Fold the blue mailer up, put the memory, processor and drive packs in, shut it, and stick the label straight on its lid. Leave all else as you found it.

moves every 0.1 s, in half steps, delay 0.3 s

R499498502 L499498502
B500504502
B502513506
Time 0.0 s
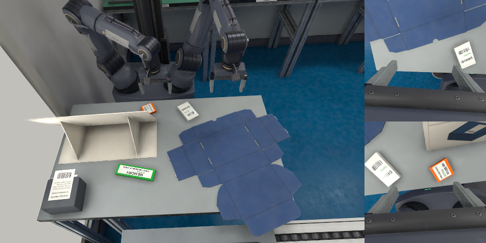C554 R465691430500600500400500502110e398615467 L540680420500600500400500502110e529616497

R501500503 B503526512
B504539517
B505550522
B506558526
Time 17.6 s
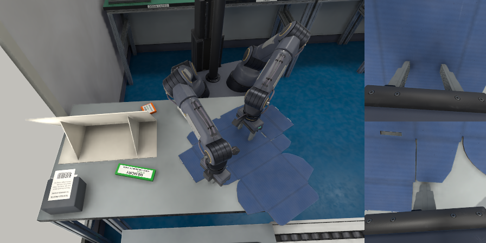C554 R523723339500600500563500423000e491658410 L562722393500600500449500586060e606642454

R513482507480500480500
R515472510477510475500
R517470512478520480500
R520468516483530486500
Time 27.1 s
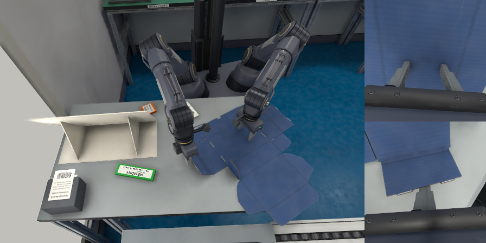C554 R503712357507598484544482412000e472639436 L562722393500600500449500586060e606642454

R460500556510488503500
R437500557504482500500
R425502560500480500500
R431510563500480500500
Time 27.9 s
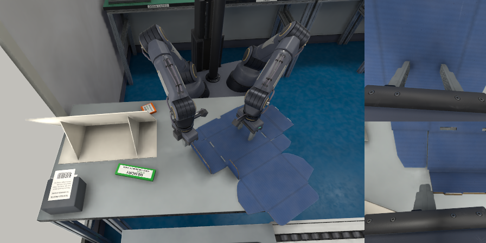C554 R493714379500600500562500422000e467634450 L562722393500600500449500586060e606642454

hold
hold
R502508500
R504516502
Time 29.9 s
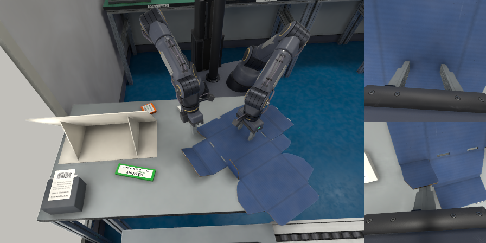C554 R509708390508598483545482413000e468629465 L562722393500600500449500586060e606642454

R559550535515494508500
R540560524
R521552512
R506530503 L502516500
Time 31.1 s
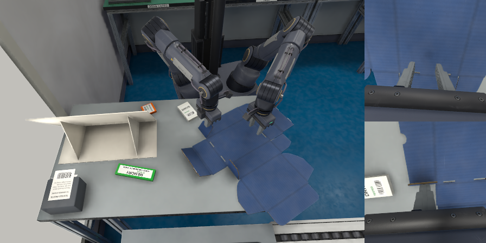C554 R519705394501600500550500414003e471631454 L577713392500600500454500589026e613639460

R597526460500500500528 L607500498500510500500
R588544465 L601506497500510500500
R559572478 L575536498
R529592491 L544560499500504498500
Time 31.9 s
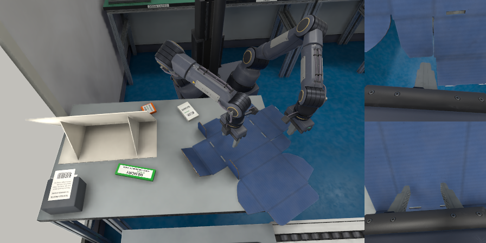C554 R543721382500600501550501414060e484641428 L611721390500600500464500593000e626642465

hold
hold
hold
hold
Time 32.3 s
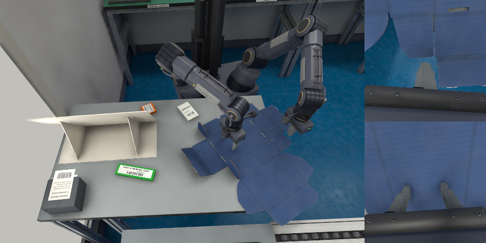C554 R543722382500600500550500414059e484642428 L611721390500600500464500593000e626642464

L498498500
L496498500
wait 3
L498508500
R498522502 L496516498
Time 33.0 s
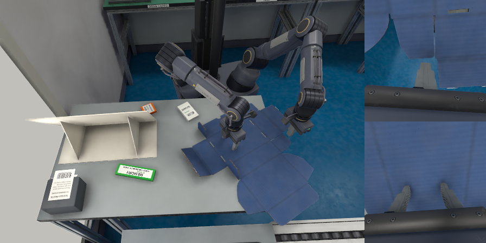C554 R543722382500600500550500414059e484642428 L611721390500600500464500593000e626642464

L489512495
L483502490
L483498490
L485494492496500500500
L485486492484502496500
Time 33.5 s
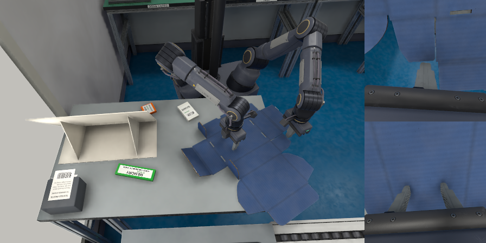C554 R543722382500600500550500414059e484642428 L609724389500600500464500593000e626643462

L485476494471500493500
L484472496467490490500
L480472496471478491500
L477470493479470492500
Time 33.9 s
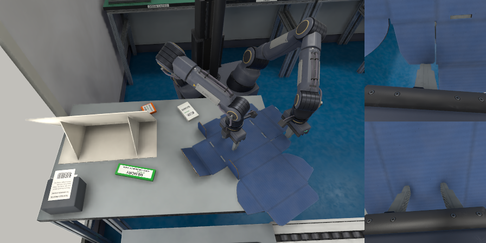C554 R543722381500600500550500413060e484642428 L609722389504600494463507593000e625640466

L471464491488468497500
L458456483500482504500e488502483
L443452472509496511500
L428466460519506514500
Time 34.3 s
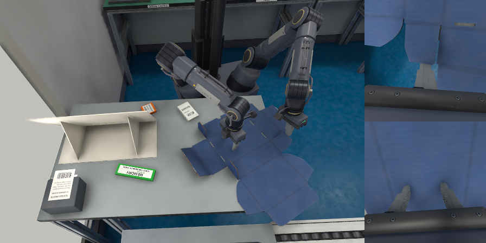C554 R543722381500600500550500413060e484642428 L607716388515596478450526582000e620636471

L419482453522510517500
L419508453524510517500
L424528458523510515500
L441550467513506509500
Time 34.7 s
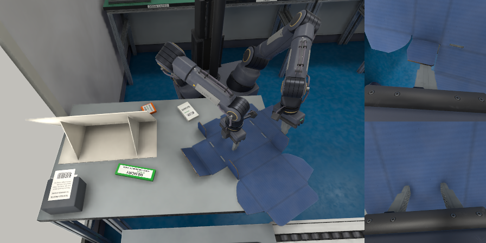C554 R543722381500600500550500413060e484642428 L595708382509599487446516583000e616641459

L458560477506502505500
L479554490
L496530498
L511486507
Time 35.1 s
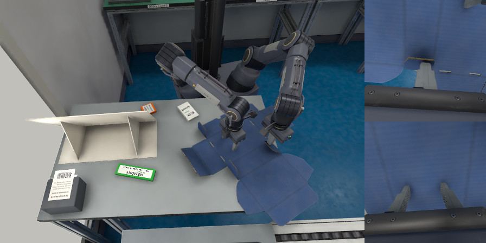C554 R543722381500600500550500413060e484641428 L581715373500600500450500586000e609651445

L525450515
L542430525
L555434534
L567446546
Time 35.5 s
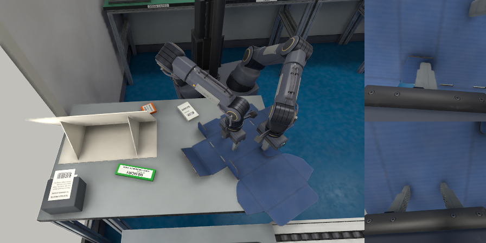C554 R543722381500600500550500413060e484641428 L581718373500600500450500586000e610650446

L572460558500502500500
L572482578500506500500
L564506594500510500500
L559520601500512500500
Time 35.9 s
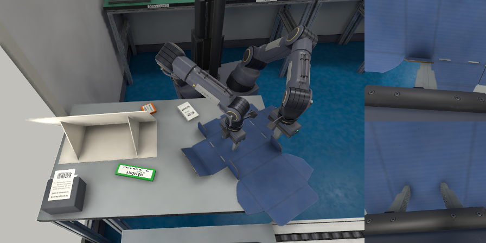C554 R543722381500600500550500413060e484641428 L593705381500600500450500586000e618642458

L557524603500514498500
L553528602502514498500
L550538598502512500500
L535558580502508500500
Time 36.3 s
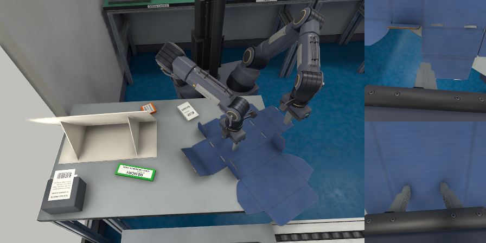C554 R543722381500600500550500413060e484642428 L606706400500600499456501590000e625635478

L518572558500504500500
L503562530
L495538508
L487514493
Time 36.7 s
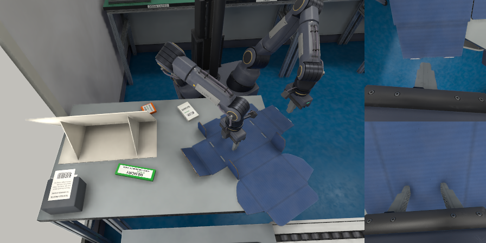C554 R543722381500600500550500413060e484642428 L615716419500600500463500593000e627632492

L479502488
L481498490
L487496493498500500500
L487486493484502496500
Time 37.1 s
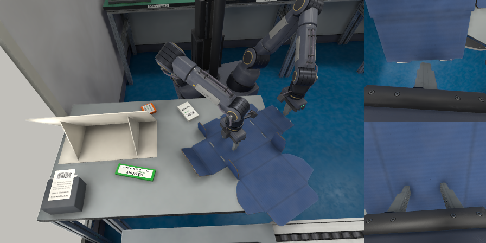C554 R543722381500600500550500413060e484642428 L614724420500600499463500593000e627632490

L485478492471500491500
L483472492467490488500
L479470492471480491500
L475468491479470494500
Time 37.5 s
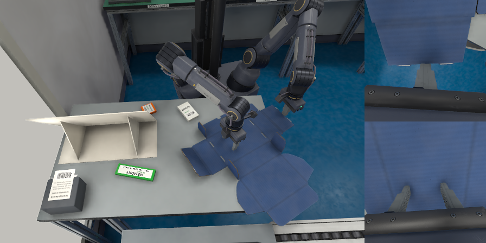C554 R543722381500600500550500413060e484641428 L613722420504600494463507593000e626631494

L471468489488468499500
L454474479501480506500
L437482467514496516500
L420494459524508521500
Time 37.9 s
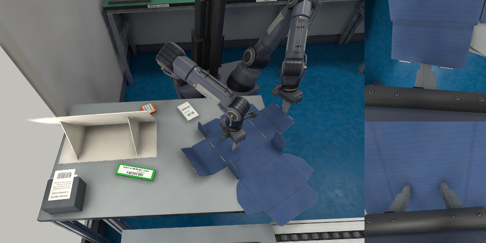C554 R543722381500600500550500413060e484642428 L612716419515597479450526582000e623629500

L421504465526514519500
L440502495520512516500
L461504530515508512500
L473502563507512507500
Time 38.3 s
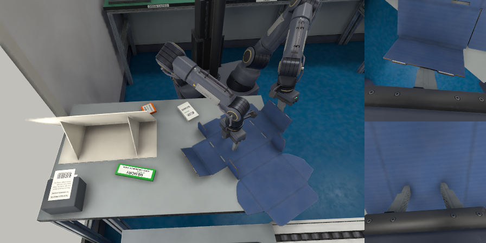C554 R543722381500600500550500413060e484642428 L600712413507599491446511583000e623631486

L481500584502516502500
L484502595500520500500
L482510589500520500500
L470534549500514500500
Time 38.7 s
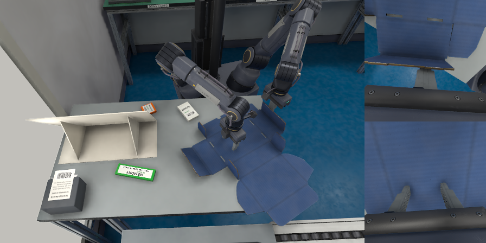C554 R543722381500600500550500413060e484642428 L592713421500600500453500588000e623630491

L463554506502506500500
L471542491
L489516495
hold
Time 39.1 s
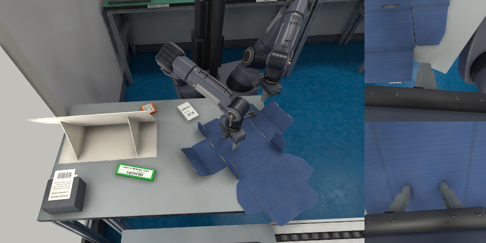C554 R543722381500600500550500413060e484642428 L588718435500600499463501593000e622629496

hold
hold
hold
L500506498500502500500
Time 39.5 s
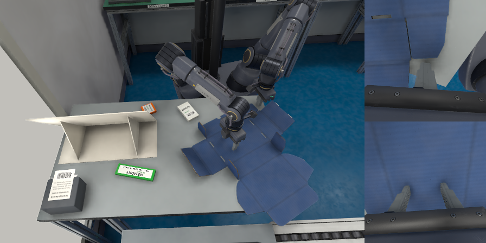C554 R543722381500600500550500413060e484642428 L585721434500600500463500593000e622630494

L498514496
L489512493
L481504490
L479504490
L485502490496500500500
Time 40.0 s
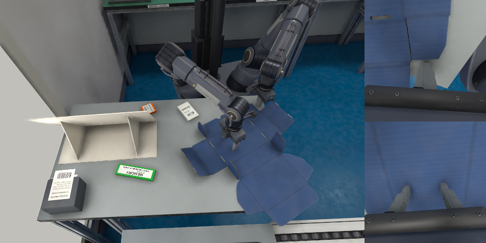C554 R543722381500600500550500413060e484642428 L585723433500600500464500593000e622630492

L487494493484502496500
L487484493471500493500
L483474492467490490500
L481470492469478491500
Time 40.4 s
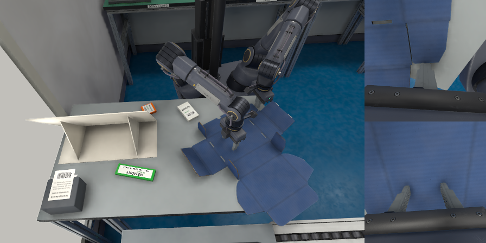C554 R543722381500600500550500413060e484642428 L583723432503600497464504593000e622630491

L477468489477470493500
L473464487486468498500
L458456477499482506500
L443452468509496511500
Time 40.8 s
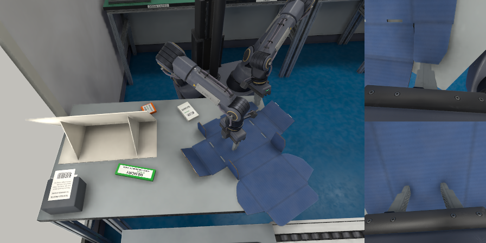C554 R543722381500600500550500414060e484642428 L582717432515597479453525584000e620628498

L430464458516506516500
L421482453522508517500e484518406
L419508453524510517500e480526391
L424530456523510515500
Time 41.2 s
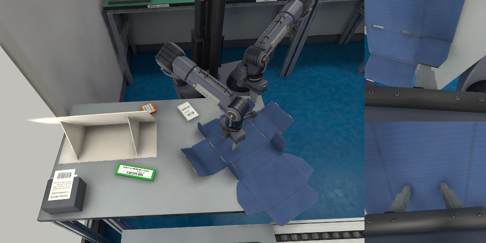C554 R543722381500600500550500414060e484642428 L572708426511598485446519582000e617629489

L439550467513506509500
L460560480
L479552490500500502500
L494530497
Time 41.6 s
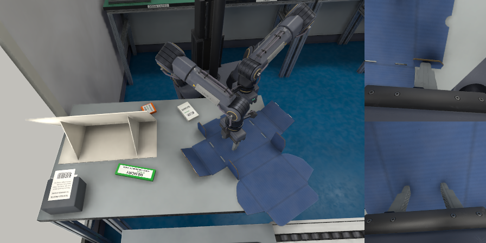C554 R543722381500600500550500414060e484642428 L557713417501600500450501587000e612634468

L509486507
L525450515
L540432522
L551432534
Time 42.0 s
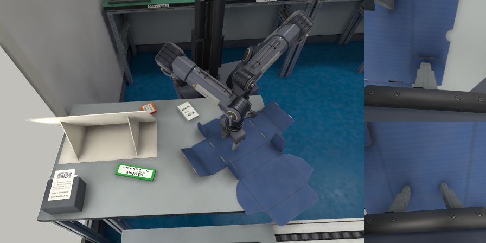C554 R543722381500600500550500414060e484642428 L555719416500600500450500587000e611636465

L535444550
L511454564
L487492561
L476526552
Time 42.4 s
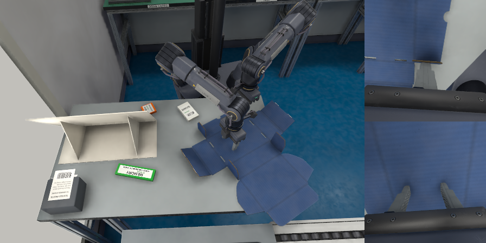C554 R543722381500600500550500414060e484642428 L563706423500600499450500587000e617631479

L481530530
hold
hold
hold
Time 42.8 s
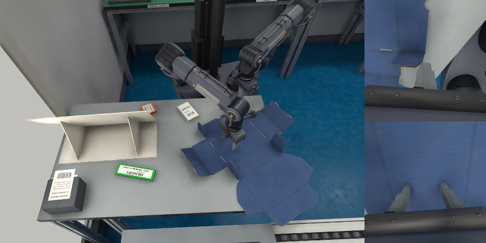C554 R543722381500600500550500414060e484642428 L560707434500600499450501587000e617630484

hold
L505508490
L510512481
L517500474500498500500
L520484468
